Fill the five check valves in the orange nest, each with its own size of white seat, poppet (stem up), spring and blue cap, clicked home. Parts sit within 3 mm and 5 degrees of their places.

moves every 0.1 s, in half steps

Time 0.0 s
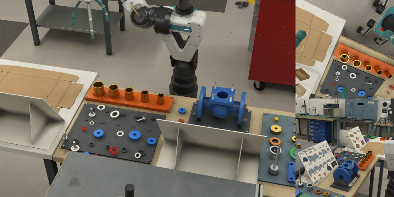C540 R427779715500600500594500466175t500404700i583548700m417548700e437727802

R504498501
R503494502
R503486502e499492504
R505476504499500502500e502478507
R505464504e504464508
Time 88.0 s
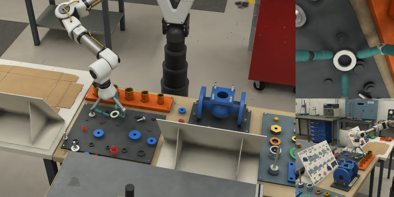C540 R455863647518598504591482536050t500469671i527516671m473516670e401766722

R503506502491458498500
R503504502493470500500t500499500
hold
hold
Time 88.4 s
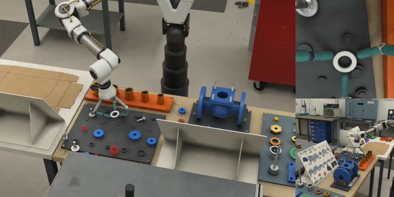C540 R455864647518598503584483552049t500470669i527516671m473516670e400766722

Rt500498501
Rt500497501
Rt500501498i497499497m503498497
R503504502t500504498i495497497m505497497
R503506502
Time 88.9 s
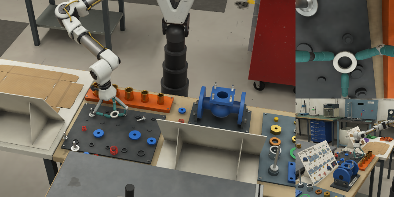C540 R455864647518598503584483552042t500473667i524514668m476514667e401766722

Rt500505500i496498499m504497500
R503502502t500502499i497498498m503498499
Rt500503498i495497497m505497497
hold
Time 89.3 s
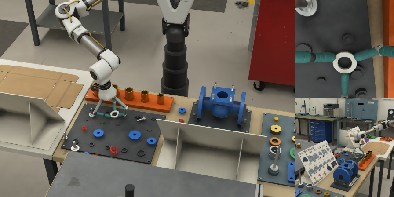C540 R455864647518598503584483552039t500475666i523513667m478513666e401766722

R503496502i496498499m504498498
R502490501m504498499
R499480502
R497472500i496498499
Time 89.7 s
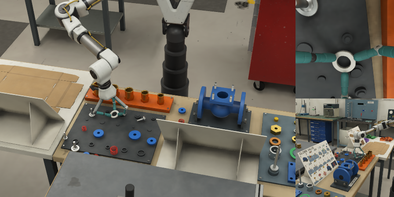C540 R455863647518598503584483552034t500477665i520512666m480512666e400766722

R499462502t500503499i495497498m505497498
R498454506t500504499i495497498m504497498
R493444520t500499502i502501502m498501502
R491456521t500498503m497502503
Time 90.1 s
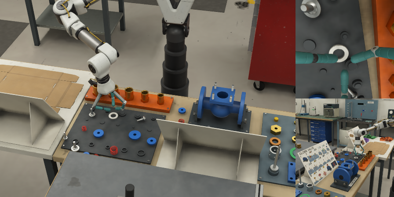C540 R454854649518598502584483552031t500477667i519511667m481511667e397762726

R493474515
hold
hold
hold
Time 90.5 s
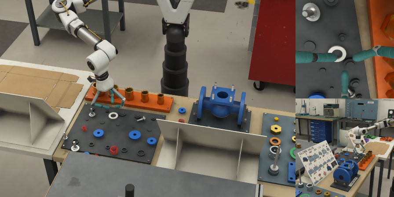C540 R453853649518598503584483552033t500477668i520512667m480511667e397762726

R503500492499504512500t500499500m499501500
R505506484497510520500t500493500i506503500m494503500
R507508478496512528500t500492503i507504503m493504503
R506508479496514528500
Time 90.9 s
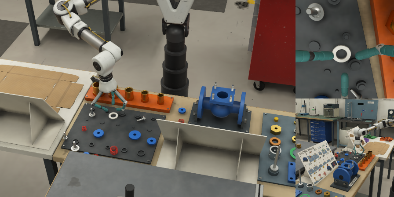C540 R453855646507600501588494547047t500470670i526515669m474515669e399763722

R505504486497510520500
hold
hold
hold
hold
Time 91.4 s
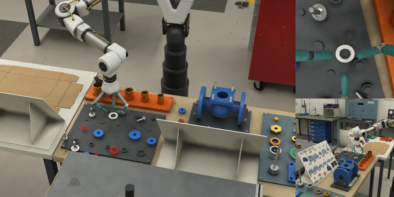C540 R453855645500600499590500544049t500469671i527515670m473515670e402763719

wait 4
R503518502
R502536501
R502546501
R500540500
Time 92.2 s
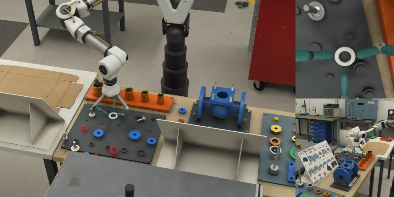C540 R453860645500600500590500544049t500469671i527515670m473515670e402766719

R503530502
R502520501
hold
hold
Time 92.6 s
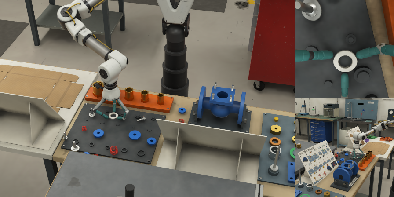C540 R453865645500600499590500544049t500469670i527515670m473515670e403768719

R503500502t500499500
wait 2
R502502504t500504497i496498497m504498497
R502504504
R502504504t500504498
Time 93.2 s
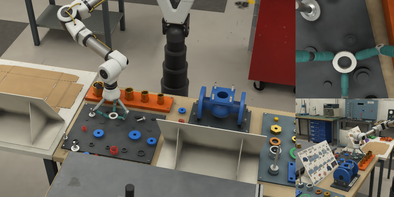C540 R453865645500600499590500544042t500472667i524514668m476514668e403768719

Rt500501500m504498500
Rt500503499i495497498m505497498
Rt500508497i490494496m509495496
R503494502t500511495i487492494m512493494
R502488501t500509496i489493495m510494495
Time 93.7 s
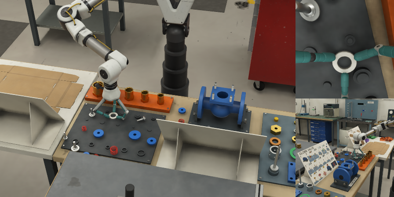C540 R453865645500600499590500544036t500476665i522513667m479512667e403768719

R502480501t500505498i491495496m508495496
R502472501t500506498m509495496
R503460502t500507497i490494495m510495495
R501452506
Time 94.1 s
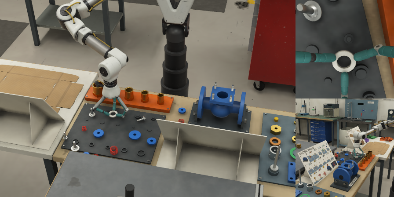C540 R453862645500600499590500544036t500476665i522512667m479512667e402767719

R493440520t500508496i488494494m511494494
R481434541
R469440570e457456563
R458450591e453458585
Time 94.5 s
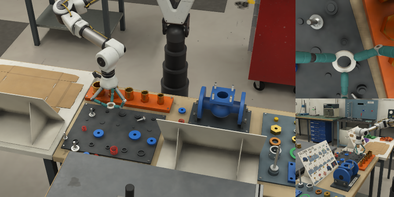C540 R450851651500600499590500544036t500476665i522513667m478512667e397761725

R452464602503500500500
R450472608
R452478605
R457482598
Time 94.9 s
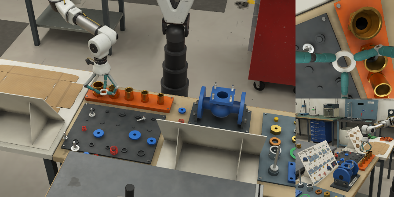C540 R440846669500600500590500544036t500476665i522513667m478512667e389755744

R463488585
R469494570
R479502550
R487508533
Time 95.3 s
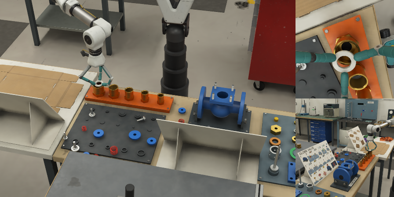C540 R434845682500600500590500544036t500476665i522513667m478512667e386751758

R495506516
R500502507
hold
hold
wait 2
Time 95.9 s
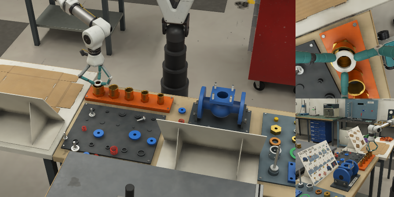C540 R433846685500600500590500544036t500476665i522513667m478512667e386751760

hold
R501498498
hold
hold
Ri489493494m512494494
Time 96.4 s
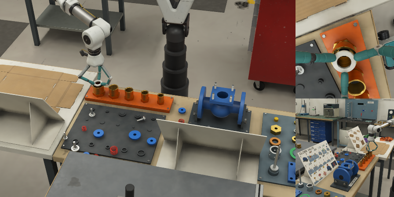C540 R433846684500600500590500544036t500476665i522513667m478512667e386751760

hold
hold
R502504501
R502510501
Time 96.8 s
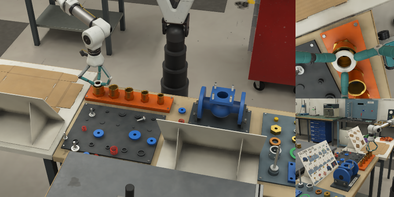C540 R433847684500600500590500544036t500476665i522512667m479512667e386751760

R502512501
R502508501
hold
R503500502499500502500
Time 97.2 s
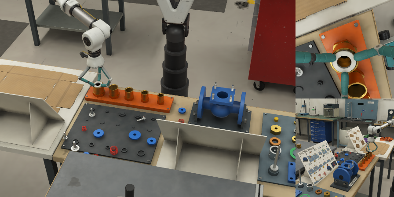C540 R433848684500600500590500544036t500476665i522512667m479512667e386752759

hold
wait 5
R502498501t500504498i494496497m506497497
Rt500499500i499500500m501500500
Ri501500500m499500500
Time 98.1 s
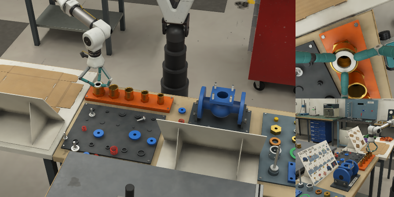C540 R433848684500600500590500544036t500475665i522512667m479512667e386752759

Rt500498500i502501500m498501500
Rt500497500i503502500m497501500
R502498501t500497501i503502500m497502500
Rt500499500
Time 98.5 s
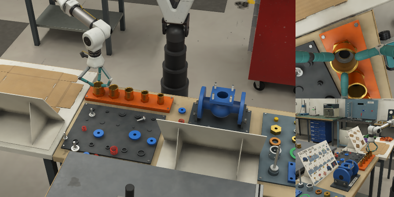C540 R433848684500600500590500544042t500472665i524514666m476513667e386752759

Ri502501501
Rm499501501
hold
Ri502501501
Rm499500500
hold
Ri499500500
R502494501
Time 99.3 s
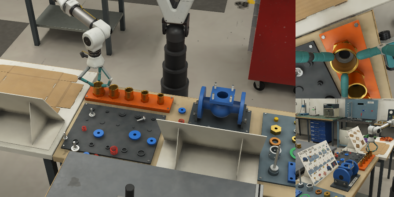C540 R433848684500600500590500544045t500472665i526515667m475514666e386752759

R502488501
R502480501m499501501
R504472501t500499501
R504460501t500498502i501500500
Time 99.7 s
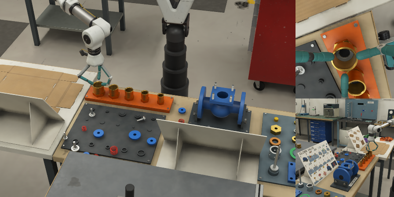C540 R433844684500600500590500544046t500471666i526515667m474515667e386750760

R504444501
R502440501t500499501
R502446501
R503462502
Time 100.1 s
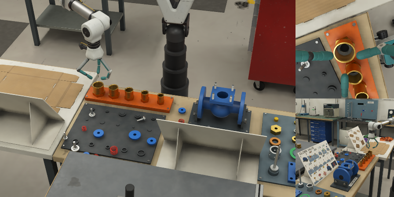C540 R433836684500600500590500544047t500470667i527515667m474515667e386748761

hold
hold
R502498501
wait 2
Rt500497504i502501504m497501504
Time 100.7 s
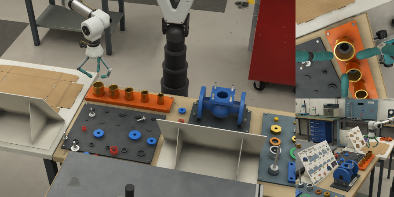C540 R433834684500600500590500544047t500470667i527515667m474515667e386748761

Rt500482518i514508518m486508518
Rt500459529i534520529m466520529
Rt500448524i540524525m460524525
Rt500460511i532518512m468519512
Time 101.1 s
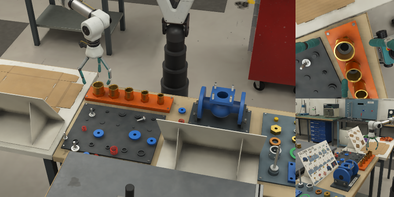C540 R433834684500600500590500544134t500425698i563536698m438536698e386748761

Ri521512502m479512502
Rt500493499
hold
hold
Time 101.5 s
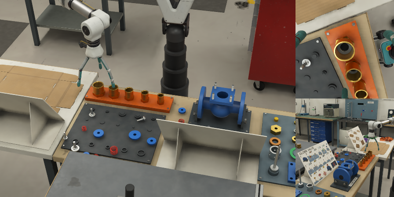C540 R433834684500600500590500544175t500404699i584548700m417548700e386748761

Rt500501499i499500499m501499499
Rt500513504i489494504m511493504
Rt500513504i489493504m511493504
Rt500513503i489493503m511494503
Rt500513503i489493503m512494503
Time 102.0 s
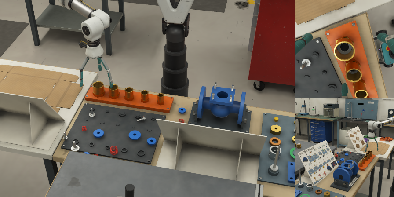C540 R433834684500600500590500544152t500418703i572541703m428541703e386748761

Rt500513503i488494503m512494503
Rt500513502i488494502m511493502
Rt500513502i488494502m511493502
Rt500513501i489493501m511493501
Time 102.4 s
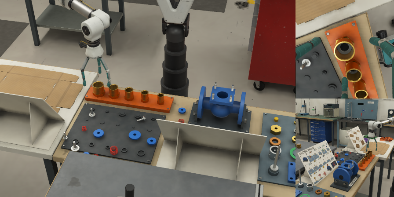C540 R433834684500600500590500544117t500436706i557533706m443533706e386748761

Rt500513501i489493501m512493501
Rt500513500i489493500m512493500
Rt500513500i488493500m512493500
Rt500513500i488493500m512494500
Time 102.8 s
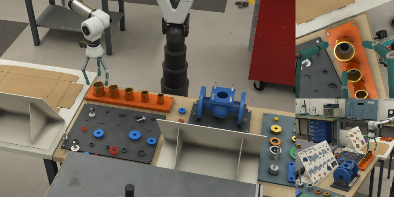C540 R433834684500600500590500544081t500455707i542524707m459523707e386748761

R501496498500502500500t500483497i519511496m482511496
R497494490500514500500t500523494i476486492m524486492
R493494477500528500500
R485492461500538503500t500529495i472484495
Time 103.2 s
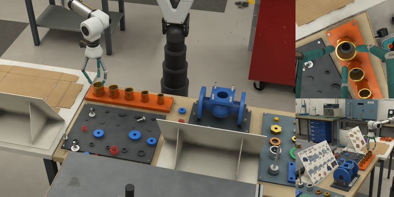C540 R432834683500600500593500538035t500476702i521512701m480512701e386748760

R480490447500542503500
R474486435500542503500e504500455
R471486430499542502500e505498454
R470484424499542502500
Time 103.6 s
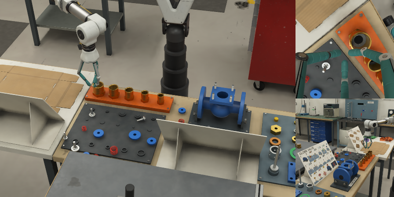C540 R427832670499600501600501509018t500485700i513508700m487508699e387748750

R468484423499542502500
R467484422500542503500
R467486424500544503500
R470486424499542504500
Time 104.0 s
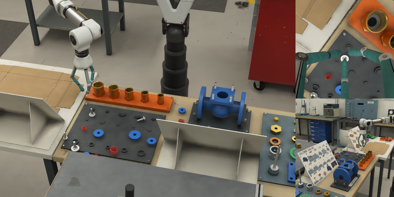C540 R421830656498600502599502483018t500485700i513508700m487508699e390750739

R468484423498542503500
R468484423498542503500
R468484423498542503500
R470486424498542503500e523498440
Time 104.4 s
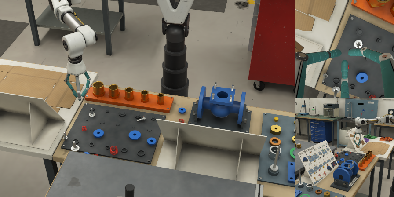C540 R415828644497600502592503461018t500485700i513508700m487508699e393750731

R468484423498542503500e527496435
R467484424498542503500e530496435
R467484424499542504500e535496431
R470486424499542504500
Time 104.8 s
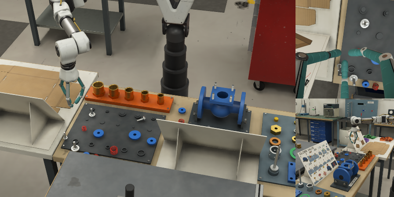C540 R409826630496600502579504439018t500485700i513508700m487508699e398750719

R470486424496542505500
R470486424496542505500
R469490426496542505500
R471506430496542505500
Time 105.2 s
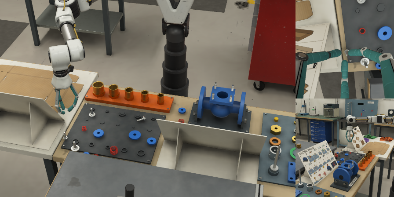C540 R403824616495600502560505420018t500485700i513508700m487508699e407749707

R475528441496540505500
R484552462498528503500
R492568481
R499572494
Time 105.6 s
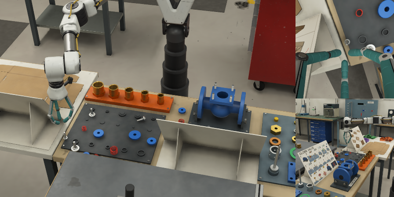C540 R400832607494600503544505410018t500485700i513508700m487508699e416753697

R502568501
R503552502
R503536502
R503516502
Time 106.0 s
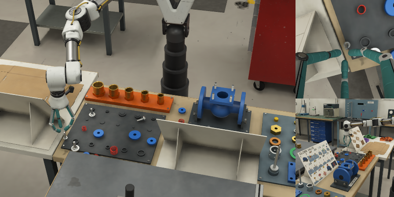C540 R400843607494600502544505410018t500485700i513508700m487508699e419758696

hold
R503498502
hold
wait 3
R504494505
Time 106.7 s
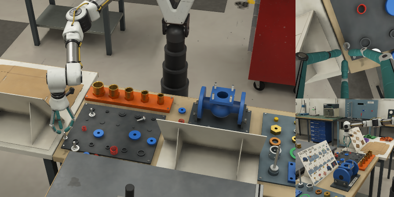C540 R400844607494600502544505411018t500485700i513508700m487508699e419758696

hold
hold
hold
hold
R507512508498500499500e499502502
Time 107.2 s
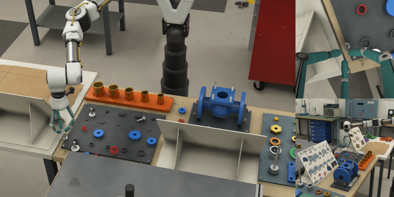C540 R400844607494600502544505410018t500485700i513508700m487508699e418758697

R509524512
R507534513497500498500
R504530511497500498500
R502524507498500496500
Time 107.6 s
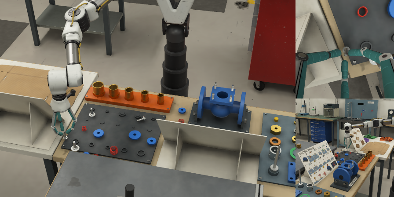C540 R400849608495600501544503410018t500485700i513508700m487508699e416760699

R504516505498500496500
hold
R503500502
hold
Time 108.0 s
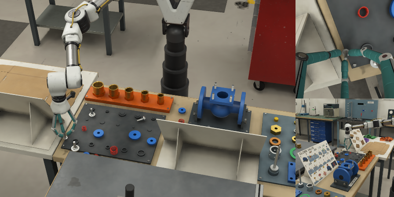C540 R401851609497600500544502410018t500485700i513508700m487508699e416761699

hold
hold
Rt500506500i495497500m504498500
hold
Rt500506500i495497500m504498501
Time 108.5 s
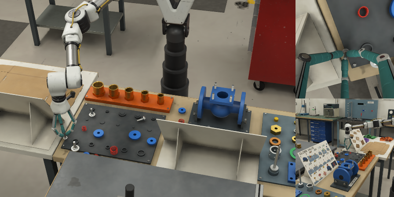C540 R401851609497600500544502410008t500490700i509505700m490506699e417761699

Rt500506500i495497500m504498500
Rt500506500i495497500m505497500
Rt500503498i496498498m504497498
Rt500506496i491495495m510494495
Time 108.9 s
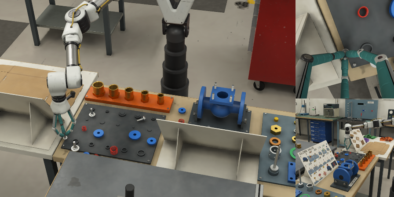C540 R401851609497600500544502410004t500493700i507504700m491505700e417761699

Rt500510495i486492493m514492493
R503494502t500511496i485492494m515492494
R503486502
R509476505
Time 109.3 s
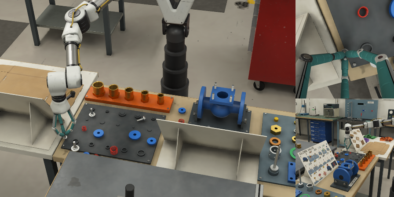C540 R401851609497600500544502410002t500494699i507503699m492505699e416761699

R517468511
R537466521i485493494
R562468535
R587472544
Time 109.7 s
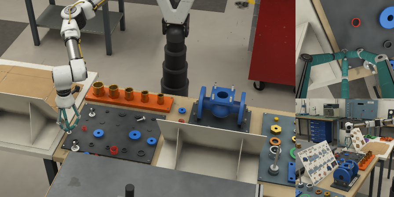C540 R408845612496600500544502410002t500494699i507503699m492505700e412759703

R605476553e466496542
R615478558500500497500e468496541
R617480562e476498532
R617482562e482502527
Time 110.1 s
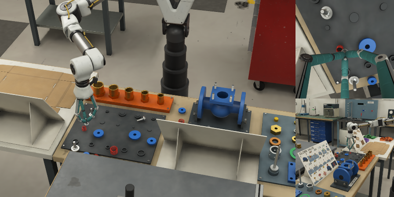C540 R427842622497600499544501410002t500494699i507503699m492505700e405759711

R618482560
R618482560
R618482560t500509497i485494494
R616480559
